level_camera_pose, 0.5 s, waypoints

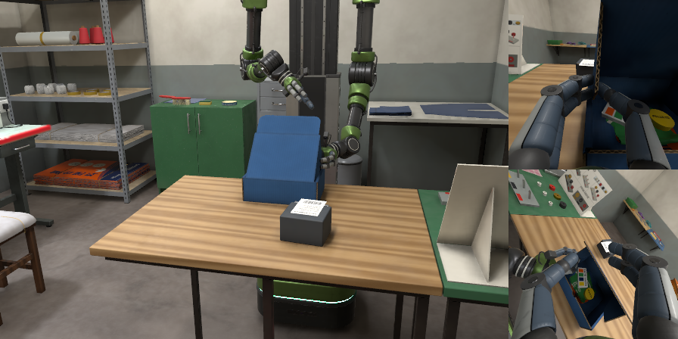R 181 234 1566, 34 38 -86, -60 -62 -51, 44, tips 0 -31 145, 12 30 146, -12 30 146. L 216 429 1441, -30 0 -96, -95 5 29, 0, tips 0 10 144, 12 -6 146, -12 -6 145. Base. Camera 1344, -1 30 96, 100 2 0
R545558642534538414440438449044t500500500i500500500m500500500 L554607610470500404405505529000t500500500i500500500m500500500 B500500500

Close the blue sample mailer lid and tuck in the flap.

R541557621490549413477414454043i500501500 L554607610470500404405505530000t500491495i500511496m500503498
